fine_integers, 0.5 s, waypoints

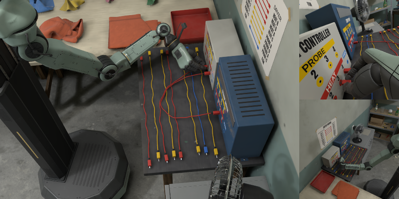R 712 321 47, 79 11 -60, 13 -99 -1, 0, tips 19 43 148, 22 69 151, 8 54 76, -14 51 67. Base. Camera 714 -761 1222, -16 58 -80, 98 17 -7
71178,32115,4692,-27458,-1795,-13682,0,1859,4302,14840,2173,6898,15087,830,5424,7560,-1388,5145,6728,0,0,0

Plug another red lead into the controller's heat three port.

72316,32672,4646,-27634,-1894,-13342,98,2267,7225,13735,2723,3831,13641,829,5356,7543,-1385,5149,6721,58,0,3
